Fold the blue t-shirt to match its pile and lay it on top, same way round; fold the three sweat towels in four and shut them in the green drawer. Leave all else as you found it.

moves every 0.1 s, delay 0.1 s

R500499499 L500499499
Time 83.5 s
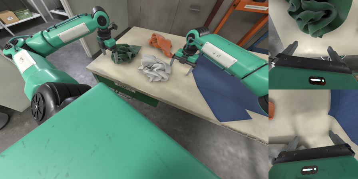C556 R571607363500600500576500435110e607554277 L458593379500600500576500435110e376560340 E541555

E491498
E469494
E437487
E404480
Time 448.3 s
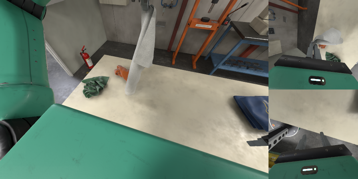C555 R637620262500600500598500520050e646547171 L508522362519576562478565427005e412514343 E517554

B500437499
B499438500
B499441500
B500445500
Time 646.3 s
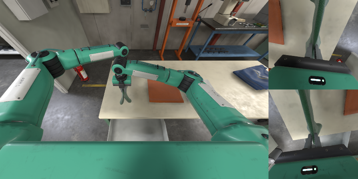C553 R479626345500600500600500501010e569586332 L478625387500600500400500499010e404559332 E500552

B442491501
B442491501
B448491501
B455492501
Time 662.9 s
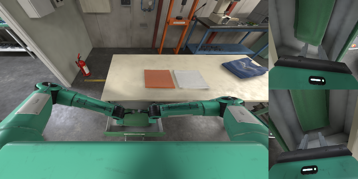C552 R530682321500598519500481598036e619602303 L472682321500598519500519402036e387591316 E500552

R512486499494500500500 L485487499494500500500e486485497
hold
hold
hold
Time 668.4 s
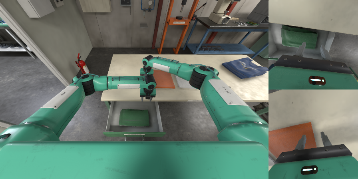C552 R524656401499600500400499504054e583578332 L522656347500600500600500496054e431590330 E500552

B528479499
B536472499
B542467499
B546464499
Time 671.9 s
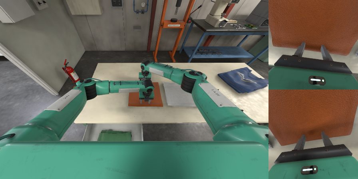C552 R521669403500600500400500501058e574585331 L520669350500600500600500499058e432596327 E500552

R500505499 L500505498
R499505499 L499505498
R499506499 L499505499
R500505499 L499505499
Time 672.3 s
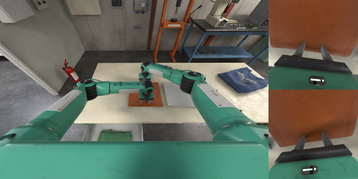C552 R521672402500600499400500501058e573587331 L520671350500600500600500499058e432598326 E500552

R500503498
hold
R500502499500499500500
hold
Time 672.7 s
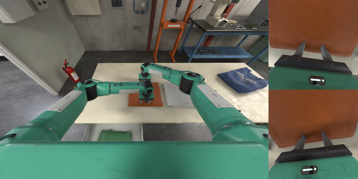C552 R521673403500600500400500501058e572588331 L521672350500600500600500499058e433598327 E500552

R500502499500500500500
R500502499500500500497 L499503499500500500497
hold
L500502499500500500497
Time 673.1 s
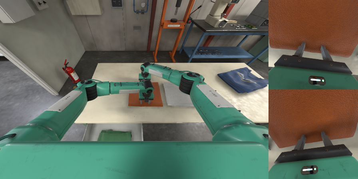C552 R521673403500600500400500501058e572588331 L521672351500600500600500499056e433598327 E500552

R500502498500500500497
L499502498500500500497
R501502499500500500497
L499502498500500500497
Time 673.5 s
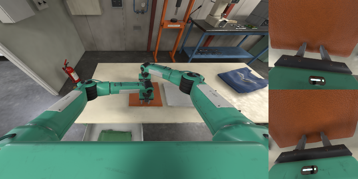C552 R521673403500600500400500501053e572587331 L521671350500600500600500499050e433598327 E500552

R500501498500500500497
L500502499499500500497
R501502499500500500497
L499502498500500500497
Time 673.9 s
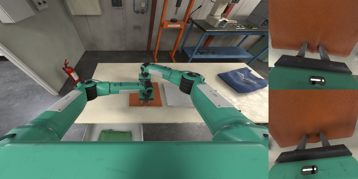C552 R521673403500600500400500501047e573587331 L521671350500600500600500499045e433598327 E500552

R500502498499500500497
L500502499500500500497
R500502498500500500497
L499502498500500500497
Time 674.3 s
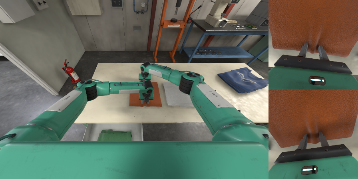C552 R521673403500600500400500501042e572588331 L521671350500600500600500500039e433598327 E500552

R501502499500500500497
L500502499500500500497
R500501498500500500497
L499502498499500500497
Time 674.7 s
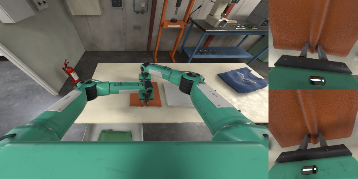C552 R521673403500600500400500501036e572588331 L521671350500600500600500500034e433598327 E500552

R501502499500500500497
L499502499500500500497
R500502498500500500497
L500502498500501500497
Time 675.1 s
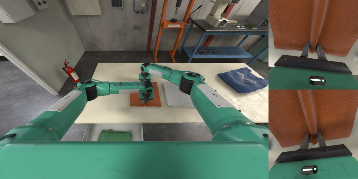C552 R521673403500600500400500501031e573587331 L521671350500600500600500500029e433598327 E500552

R500502499500500500497
L499502499500500500497
R501501498499500500497
L500502498500500500497
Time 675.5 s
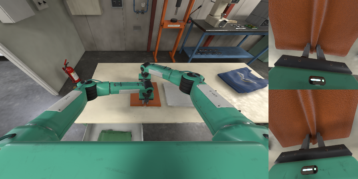C552 R521673403500600500400500501026e573588331 L521671350500600500600500499024e432598327 E500552

R500502499500500500497 Le502498501
L499502498500500500497
R501502499500500500497
L499502499499500500497
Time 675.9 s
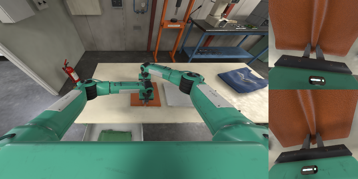C552 R521673403500600500400500501020e572588331 L521671350500600501600500499020e432597327 E500552

R501501499500500500497
L500502499500500500497
R502502499
hold
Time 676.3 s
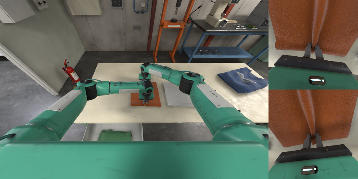C552 R521673403500600500400500500018e572588331 L521671350500600500600500499016e433597327 E500552

hold
R502502499500501500493 L500502498500500500494
hold
R502502498500500499495 L499502498500500501495
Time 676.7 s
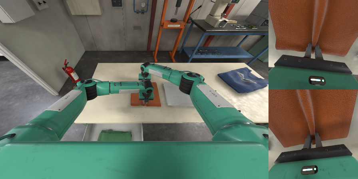C552 R521673403499600500400499501014e572588331 L521671350500600500600500499013e433597327 E500552

hold
hold
R501502499
R501496499500500500495 L499497499499500500496
R501487499500500500504e503491502 L499488499
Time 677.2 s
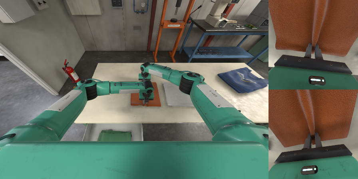C552 R521673403500600500400500501013e572588331 L521671350500600501600500499012e433597327 E500552

R501480499500500500504 L499480499
R500475498 L500476499
R500474498 L500475498
R500475498 L499476498
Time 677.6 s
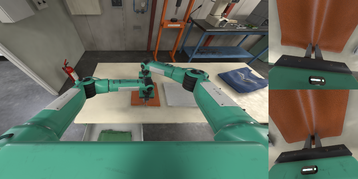C552 R521665402500600500400500501012e576582331 L521664350500600500600500499012e431594328 E500552

R499476498 L499477499
R500477498 L500477499e499487504
R500477498 L500477498
R500475497 L500476498
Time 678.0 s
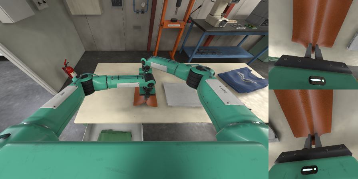C552 R521655402500600500400500501012e579578332 L521654350500600500600500499012e430589330 E500552

R499476497 L499477497
R499476498 L499476498
R500477498e501487502 L500477498
R500477497 L500477498
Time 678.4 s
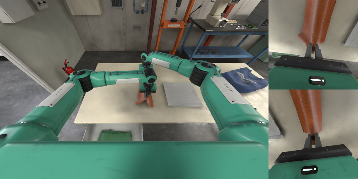C552 R521645402500600500400500501012e582573332 L520644349500600500600500499012e429585331 E500552

R500475497 L500476498
R499476497 L499476498
R499476498 L499477498e499488503
R500477498 L499477498e498487503
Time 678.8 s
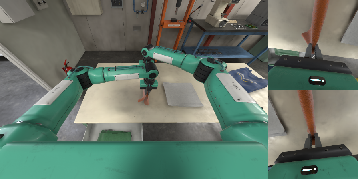C552 R521635401500600500400500501012e584567333 L521634349500600500600500499012e429580332 E500552

R500481498 L499482498e500491502
L500491498e500495501
Le501500500
hold
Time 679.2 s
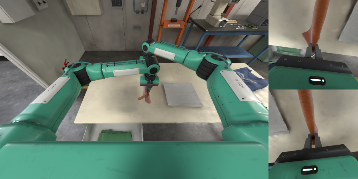C552 R521628401500600500400500501012e585564333 L521627348500600500600500499012e429575334 E500552

R499499499
L499499499
hold
hold
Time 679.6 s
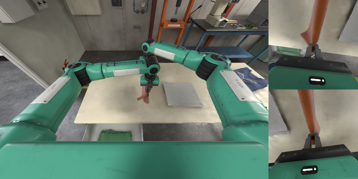C552 R521628401500600500400500501012e585564333 L521627348500600500600500499012e429576333 E500552

B496503500
B488509500
B477517500
B468524500
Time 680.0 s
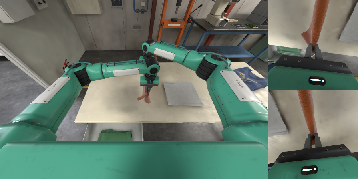C553 R521629400500600500400500501012e584564331 L520627348499600499600501499012e428575332 E500552

B461530500
B455534500
B452537499
B451538499
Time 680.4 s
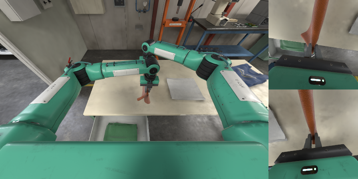C552 R521628400500600500400500501012e585564333 L520627348500600500600500499012e428576333 E500552

B452537500
B454534500
B459530500
B466525500
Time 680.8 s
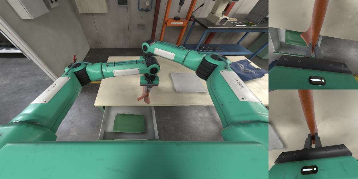C552 R521628401500600500400500501012e586564333 L521627348500600500600500499012e429576334 E500552

B476519500
L501501501500500500500 B485512500
hold
hold
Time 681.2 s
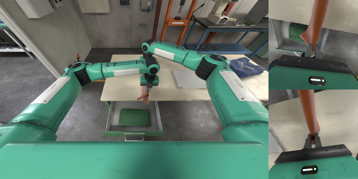C552 R521628402500600500400500501012e586564334 L521627349500600500600500499012e430576335 E500552

hold
L501498498
hold
hold
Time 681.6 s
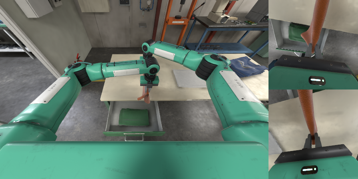C552 R521628401500600500400500501012e585564332 L520627348500600500600500499012e428576333 E500552

hold
hold
hold
hold
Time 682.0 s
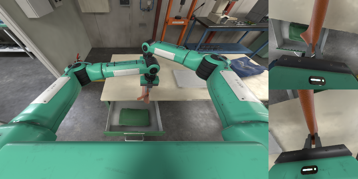C552 R521628401500600500400500501012e585564333 L521627348500600500600500499012e429576333 E500552

hold
R502499493500506500500 L491499495500506500500
R504499487500512500500 L482500492500512500500
R504500485500514500500 L479500491500514500500
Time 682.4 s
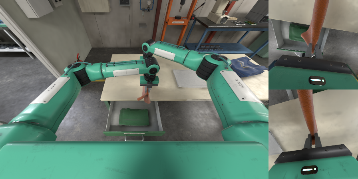C552 R522628400500600500400500505012e586564332 L519627347500600500600500496012e427576333 E500552

R504500486500514500500 L480500491500514500500
R504500486500514500500 L480500491500514500500
R505500486500514500500 L480500491500514500500
R504500485500513500500 L480500492500514500500
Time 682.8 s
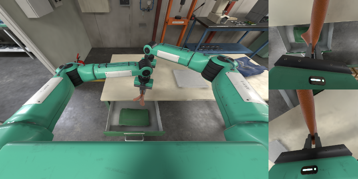C552 R524628394500600500403500526012e592565331 L510627344500600500597500474012e418576332 E500552

R504499484500513500500 L481500493500514500500
R503499482500514500500e509498497 L481500494500514500500
R503500482499514500500 L482500495500514500500
R503500482499514500500 L482500495500514500500
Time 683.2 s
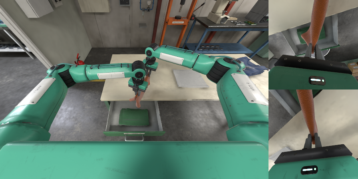C552 R526629387500600501411500546011e598564329 L502628341500600500589500454012e410575330 E500552

R503500481500514500500 L482500495500513500500e484494496
R503499481500514500504 L482500496500513500500e482495495
R503499481500514500500 L482499496500514500500
R501500480500513500504 L483500496501514500500
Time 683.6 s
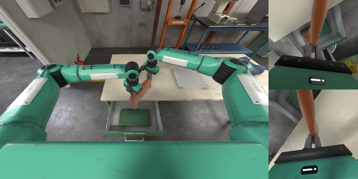C552 R527629380500600500423500564010e603565326 L494628340500600500577500437012e402574328 E500552

R500500479500513500500 L484500498501514500500
R500500479500514500500 L485500499500514500500
R499500479500514500500 L485500499500514500500
R499500478499514500500 L485500499500513500500
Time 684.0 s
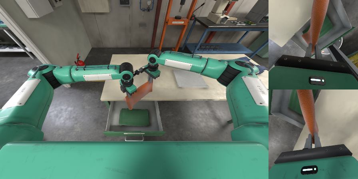C552 R528630371500600501438500578009e608566324 L487629339500600500562500421012e395573326 E500552

R499500477499514500500 L485500499500513500500
R499500477500514500504 L486500499500514501500
R499500478500514500500 L487500499501514500500
R498500478500514500500e505501497 L488500500501514500500
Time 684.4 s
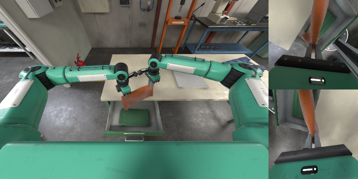C552 R527630361500600500456500590009e612567322 L481629339500600500544500410011e389572323 E500552

R496500476500514500500e503501498 L489500500500514500500
R495500476500514500500e501502499 L490500501500514500500
R495500476499514500500e501503499 L490500501500514500504
R495500476499514500500e501504499 L490500501500514500500
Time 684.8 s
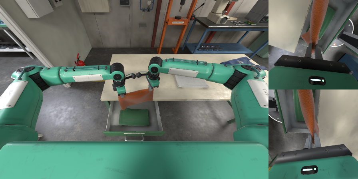C552 R526630352500600501476499597009e613568321 L476629340500600500523500403011e385571321 E500552

R495501477500514501500e500503499 L490501501501513500500
R496506481502511501500e501507498 L492506499502510500500
R497513486503507500500e499509499 L495512498503507500504
R499520491504504500500 L498520498505504500500
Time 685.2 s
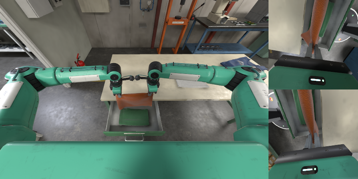C552 R524632343500600501496499600008e614569320 L472631340500600501504501400009e381571319 E500552

R500524496505501500500 L499524498506501500500
R500526498506500500500 L500526497506500500500e501511498
R500525498507500500500 L500525497507500500500
R500523498509500500500 L501523498508500500504
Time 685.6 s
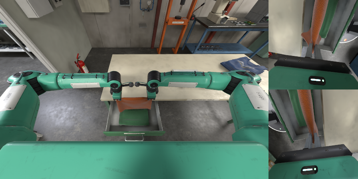C552 R524643340500600510499490600008e614576318 L471643340500600510501510400009e380576317 E500552

R500520499510501500500 L500520499510500500500
R500516502512500500500 L500516502512500500500
R501512504514500500500 L500513503513499500500
R501511504514500500500 L500512503514500500500
